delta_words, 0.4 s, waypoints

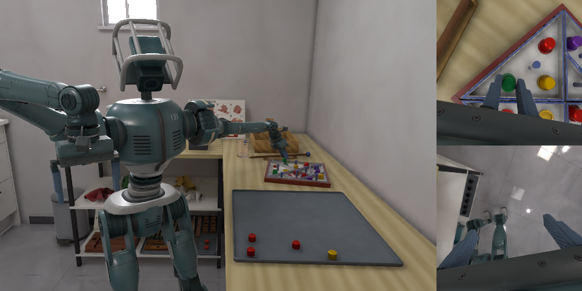R -290 291 662, 0 100 0, -82 0 -57, 110. L 382 520 1691, 46 87 20, 39 0 -92, 24. Base. Camera 583, 0 26 96, 100 -1 0

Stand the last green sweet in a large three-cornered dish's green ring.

R right 0 L right 2 down 4 tipaway 0 close 1 B500500500
